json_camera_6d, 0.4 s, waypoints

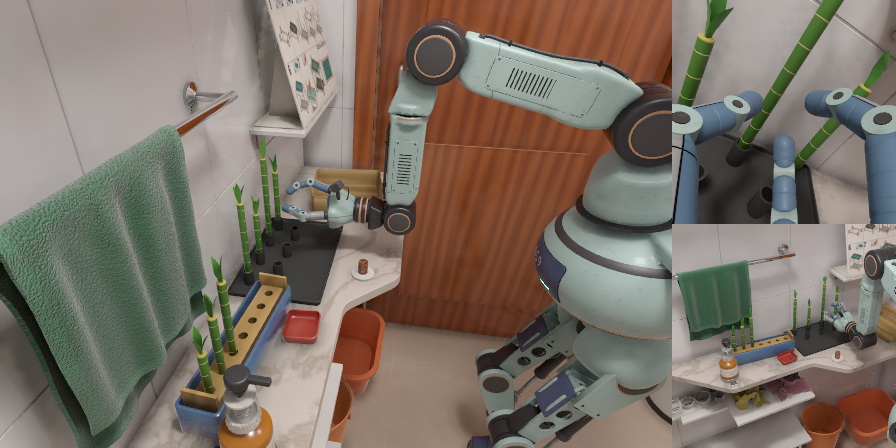R -103 -49 993, -98 -11 15, 18 -51 84, 36, tips 0 -26 147, 23 13 147, -22 13 147. Base. Camera 594, 1 -86 -51
{"arm": {"position": [-0.103, -0.049, 0.993], "rotation": [0.016, -0.855, -0.519, 0.182, -0.508, 0.842], "gripper": 0.036, "thumb": [0.000, -0.026, 0.147], "index": [0.023, 0.013, 0.147], "middle": [-0.022, 0.013, 0.147]}, "base": [0.000, 0.000, 0.000]}

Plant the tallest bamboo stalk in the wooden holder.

{"arm": {"position": [-0.155, -0.054, 1.000], "rotation": [0.007, -0.855, -0.519, 0.191, -0.508, 0.840], "gripper": 0.036, "thumb": [0.000, -0.026, 0.147], "index": [0.022, 0.013, 0.147], "middle": [-0.022, 0.013, 0.147]}, "base": [0.000, 0.000, 0.000]}
